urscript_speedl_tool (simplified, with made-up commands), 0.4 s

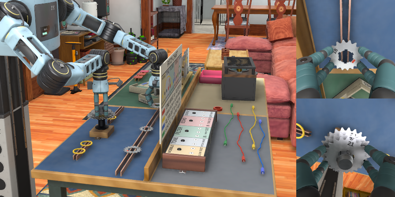R -196 555 1676, 0 100 0, 12 0 -99, 74, tips 19 -45 131, 19 45 131, -19 45 131, -19 -46 131. L 43 599 1919, 0 100 0, -97 0 23, 48, tips 19 32 131, 19 -32 132, -19 -32 131, -19 33 131. Base. Camera 1482, 0 29 96, 100 1 0

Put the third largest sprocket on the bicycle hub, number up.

right: speedl(in_tool([0.000, 0.000, -0.012, 0.00, 0.00, 0.00]), a=5)
right: rq_move(63)
right: set_thumb([0.000, -0.050, 0.000])
right: set_index([-0.003, 0.070, 0.005])
right: set_middle([-0.003, 0.070, 0.003])
right: set_ring([-0.003, -0.071, 0.002])
left: speedl(in_tool([0.000, 0.000, 0.000, 0.00, 0.00, 0.00]), a=5)
left: rq_move(179)
left: set_thumb([0.000, 0.000, 0.000])
left: set_index([0.000, 0.000, 0.000])
left: set_middle([0.000, 0.000, 0.000])
left: set_ring([0.000, 0.000, 0.000])
set_base([0.000, 0.000, 0.000])
